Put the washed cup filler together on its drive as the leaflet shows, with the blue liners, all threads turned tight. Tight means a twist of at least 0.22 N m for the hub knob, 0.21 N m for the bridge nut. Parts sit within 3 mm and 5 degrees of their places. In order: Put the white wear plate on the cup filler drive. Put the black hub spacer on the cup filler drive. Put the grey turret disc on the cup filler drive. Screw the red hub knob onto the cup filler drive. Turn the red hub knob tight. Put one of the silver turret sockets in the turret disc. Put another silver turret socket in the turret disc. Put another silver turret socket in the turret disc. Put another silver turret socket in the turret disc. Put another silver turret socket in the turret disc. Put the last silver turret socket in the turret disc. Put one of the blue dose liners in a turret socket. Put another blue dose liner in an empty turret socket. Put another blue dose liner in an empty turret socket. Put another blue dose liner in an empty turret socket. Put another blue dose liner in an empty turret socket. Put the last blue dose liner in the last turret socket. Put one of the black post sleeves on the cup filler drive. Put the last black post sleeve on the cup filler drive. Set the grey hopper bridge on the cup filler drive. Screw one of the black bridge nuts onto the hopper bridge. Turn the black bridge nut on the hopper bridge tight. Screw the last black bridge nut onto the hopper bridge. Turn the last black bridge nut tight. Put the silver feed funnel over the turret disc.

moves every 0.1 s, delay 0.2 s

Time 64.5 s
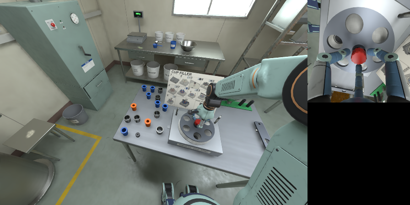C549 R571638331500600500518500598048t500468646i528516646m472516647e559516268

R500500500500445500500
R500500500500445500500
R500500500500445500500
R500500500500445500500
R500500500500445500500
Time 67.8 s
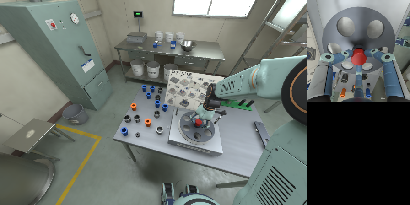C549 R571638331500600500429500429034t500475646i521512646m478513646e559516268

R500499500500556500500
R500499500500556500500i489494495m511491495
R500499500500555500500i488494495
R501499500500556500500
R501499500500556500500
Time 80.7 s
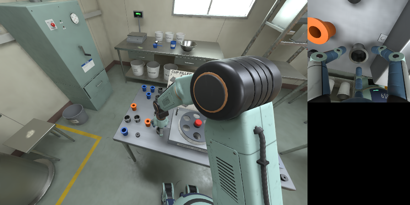C549 R511663332500600500589500454071t500457646i537522646m462522646e534530286

hold
Rt500511500i490494500m510494500
hold
Rt500511500i490494500m510494500
Rt500501500i499499500m501499500
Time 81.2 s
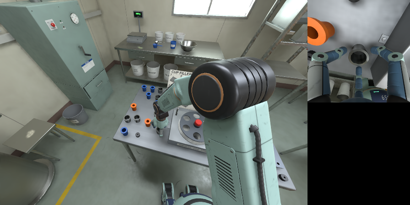C549 R511664332500600500589500454055t500465646i531518647m469518646e534530286

Rt500506498i492495497m508495497
Rt500516494i480489491m519488491
Rt500525490i470483484m530483484
Rt500524490i470483484
R500496500
R500491500
R501482500
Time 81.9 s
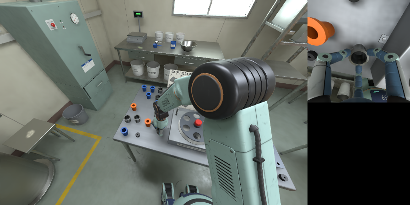C549 R511664332500600500589500454045t500470646i526515646m474515645e534530286

R503473501
R509465502
R516459504
R525459506
R532465508
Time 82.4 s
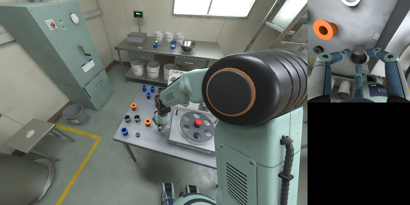C549 R514650333500600500589500454045t500470645i526515646m474515645e537524279

R537470510
R541475512
R543480512
R545484512
R544491512
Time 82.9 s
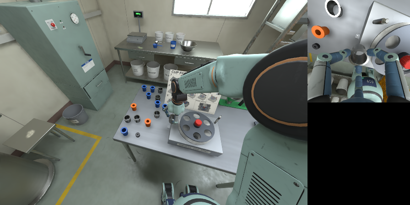C549 R533633338499600500589501454045t500470645i526515646m474515645e547517270

R542498512
R534504509
R524508506
R514508504
Ri471482484m529485485
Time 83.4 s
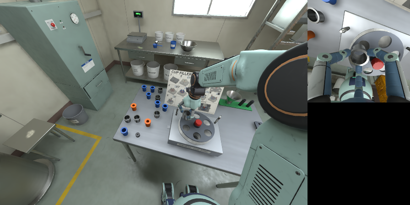C549 R554631344499600500589501454045t500470645i526515646m474515645e553518272

hold
hold
R501502500
R502504500501500500500
R501506500
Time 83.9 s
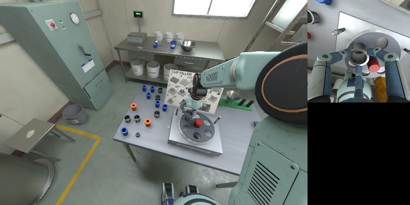C549 R557633344500600500589500454045t500470645i527515646m474515645e555519273

R500506500
R500506500
R500507500
R500509500
R500511500
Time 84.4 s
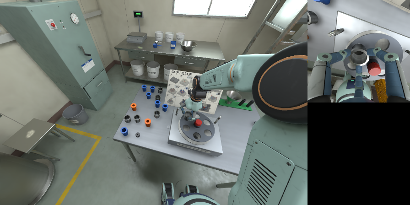C549 R557637344500600501589501454045t500470645i527515646m474515645e555519275

R500512500
R500512500
R499510500
R499507500
R500504500
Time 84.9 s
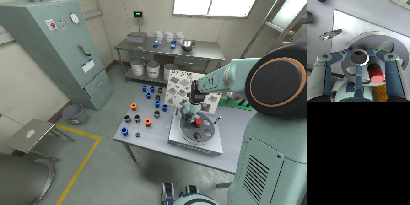C549 R557643344500600501589501454045t500470645i527515646m474515645e555522279

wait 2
Rt500512496i484491494m515492495
R500499500t500501500i499500500m501500500
Rt500498500i502501500m498501500
R500498500t500496500i503502500m497502500
R500495500t500490500i509505500m491505500
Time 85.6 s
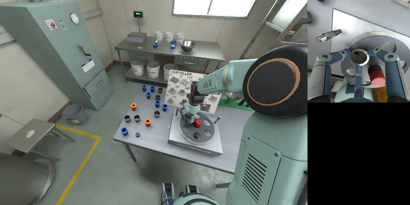C549 R557644344500600501589501454047t500468646i528516646m473516646e555522279

R500491499t500489500i509506500m490505500
R499484497t500493500i507504500
R498478492t500497501m496502501
R495477479i501501501
R492479467
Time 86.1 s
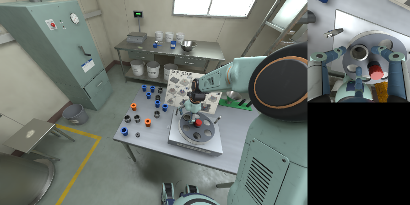C549 R557637343500600501589501454070t500457646i538521646m463522646e555519274

R490486460
R489493459i499500500
R491497466
R494499475
R497500487
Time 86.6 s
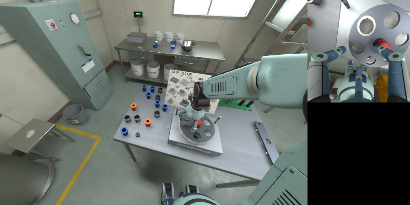C549 R552631325500600502589501454071t500457647i538522647m462522647e553511259

hold
hold
hold
hold
B501502500
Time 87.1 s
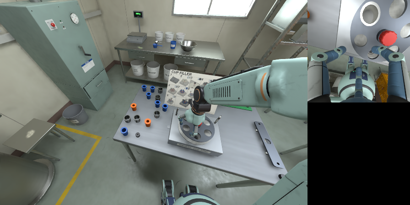C549 R551631320500600501589501454071t500457647i538522647m462522647e553510254

B504506500
B508512500
B511517499
B513521499
B516525500
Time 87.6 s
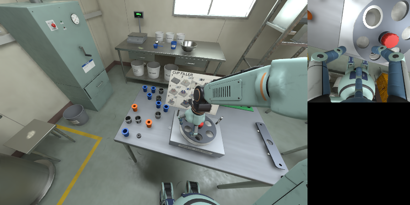C548 R551630320500600501589501454071t500457647i538522647m462522647e554510254

B518528500
B521532499
B522534499
B523536499
B523536499
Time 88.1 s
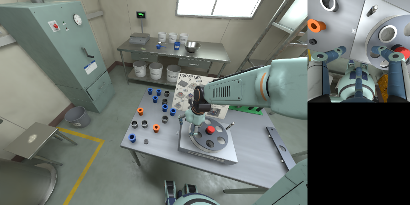C548 R551631320500600501589501454071t500457647i538522647m462522647e553510254

B524537499
B524537500
B524536500
B522535499
B521533499
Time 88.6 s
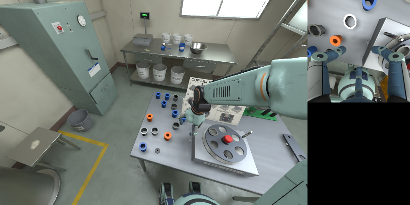C549 R551630320500600501589501454071t500457647i538522647m462522647e553509254

B519530499
B517527500
B515523500
B512519500
B510515499
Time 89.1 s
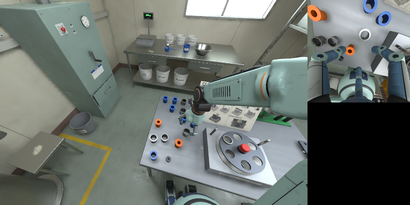C549 R551631320500600501589501454071t500457647i538522647m462522647e554510253

B507510499
B503505500
hold
hold
hold
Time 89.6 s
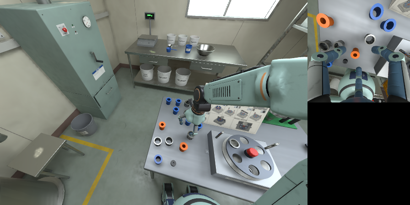C549 R551631320500600501589501454071t500457647i538522647m462522647e553510254

hold
hold
hold
R506505501
R511512502
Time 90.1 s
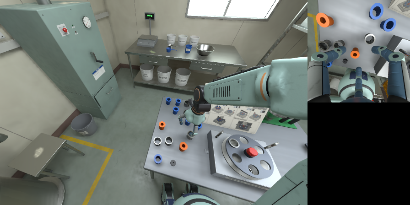C549 R551631320500600501589501454071t500457647i538522647m462522647e553510254

R516526503500501500500
R520538504
R520544504499501500500
R518542504
R514533503500501500500
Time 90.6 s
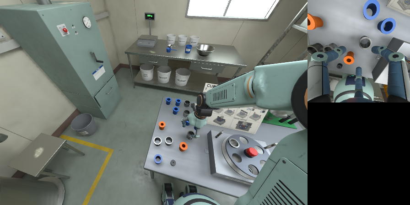C549 R560646322499600500588501453071t500457647i538522647m462522647e556515267

R510523501
R504512500
R501504500
hold
hold
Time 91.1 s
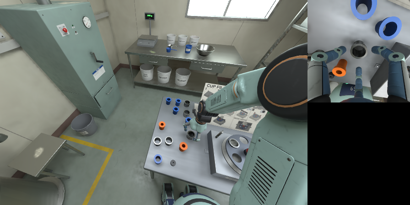C549 R564657323499600500588501452071t500457647i538522647m462522647e558520276

R500507501
R500515502
R500517502
R500513501
R500507501
hold
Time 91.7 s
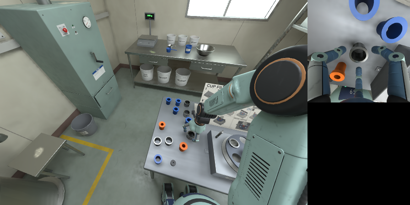C549 R564662323499600500588500452071t500457647i538522647m462522647e559523280

R500500500
hold
Rt500506500i495497500m505497500
Rt500512500i490494500m510494500
Rt500513500i489494500m510494500
Rt500511500i489494500m511494500
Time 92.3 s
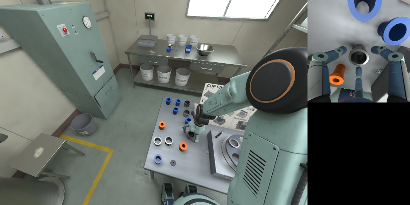C549 R564664323499600500588501452066t500460647i535521647m464521647e559524281

Rt500503500i495497500m505497500
Rt500506498i494496498m506496498
Rt500516494i482489492m518489492
Rt500524489i471483484m529483484
R500499500t500527487i468482481m532482481
R500493500
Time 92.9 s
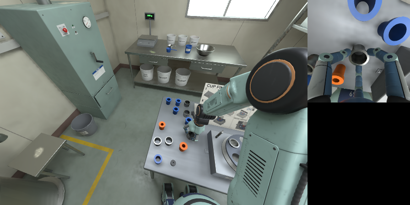C549 R564664323499600500588501452045t500470647i527516647m473516647e559524281

R500485500m531481482
R501474499t500525489
R503464497
R509456493
R515454488
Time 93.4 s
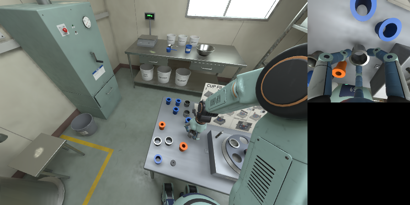C549 R564655323499600500588501452044t500472646i526516646m473516646e558521276

R523458482
R530464477
R536473474499499499500
R539480472
R542484472
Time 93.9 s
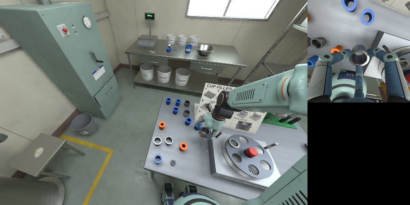C548 R578632313499600501588501453044t500472646i526516646m473516646e558509252

R544485474
R547486478
R549485482500499499500
R550485486
R550486490
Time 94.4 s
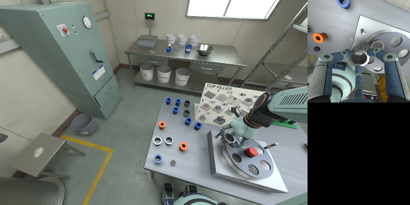C549 R600625301499600501588501453044t500472646i526516646m473516646e558507246

R552488494
R553491496
R553500496499499500500
R550512496
R542524496
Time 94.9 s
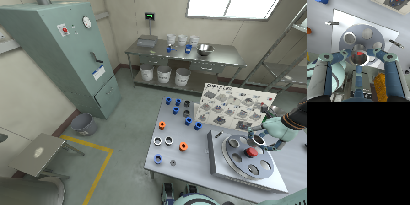C549 R627618296499600501589501454044t500472646i526516646m473516646e566509249

R533531495i468483482m532480481
R521529496
R512522497
R505512499
R501504499500500499500
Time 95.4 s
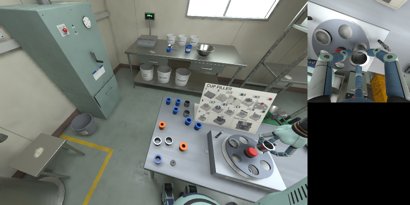C549 R645631293499600500589501455044t500472646i526516646m473516646e583516258

hold
hold
R500502500499500499500
R501504500
R500506500
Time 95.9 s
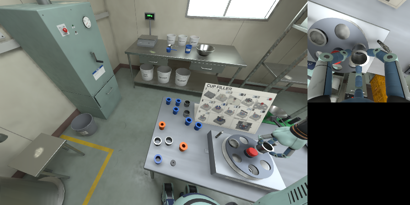C549 R646633293500600500589500455044t500472646i526516646m473516646e585517259

R500507500
R500509500
R500511501
R500513501
R500514500
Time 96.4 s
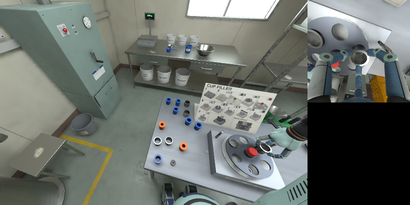C549 R646638293500600499589499455044t500472646i526516646m473516646e586519260

R499512500
R499509500
R500504500t500524489i469482482m532482481
hold
hold
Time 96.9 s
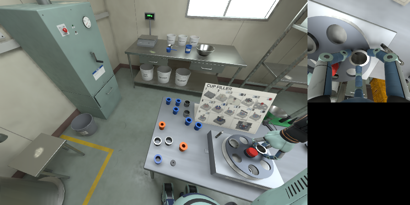C549 R646644293500600499589499455044t500471646i526516646m473516646e589521262

Rt500519493i475486488m525485487
R500499500t500506498i491495497m509494497
R500498500t500499500i501501500m499500500
R500497500t500497500i503502500m498502500
R500494500t500496500i504502500m496503500
R499489501499499500500t500487500i511506500m490506500
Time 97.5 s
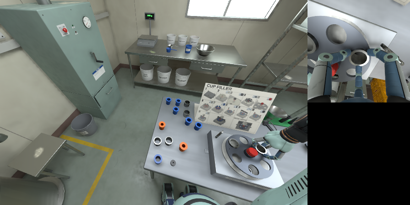C549 R646644293500600499589499455047t500470646i527516647m472516647e589521262

R493483506499496500500i509505500m492504500
R486479513500492500500t500492500i506503500
R475484523500489500500t500498500
R465493532500486501500
R461500537500485501500
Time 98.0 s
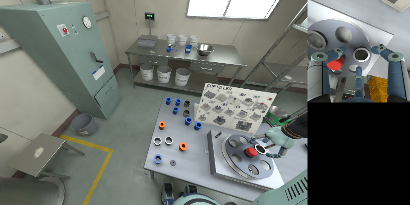C549 R641636297501600499593499462070t500457646i537522647m463522647e582518261

R461504537501485501500
R462506536501485501500
R461506536501485501500
R461506536500485501500
R461506537500485501500
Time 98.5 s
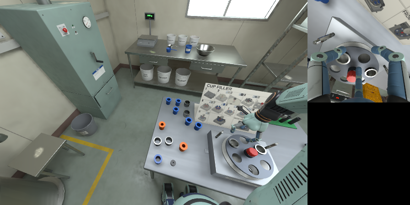C549 R621637317500600499599500490071t500457646i537522647m462522647e575518267

R461506537501485501500
R461506537501485500500
R461506536501485500500
R461506537501485501500
R462507537501485501500
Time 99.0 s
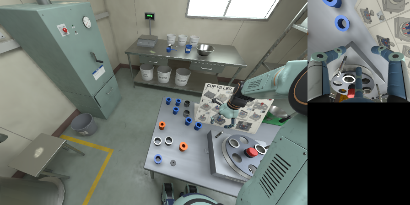C549 R599640337501600499598500518071t500457646i537522647m462522647e569523277

R462509536501486501500
R461512536501490501500
R463516535501495501500
R467522531
R472525527
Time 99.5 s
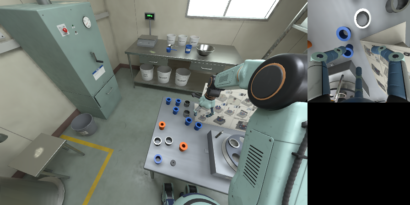C549 R580644355500600499592500539071t500457646i537522647m462522647e564529287

R480523519
R488519511
R494511505
hold
hold
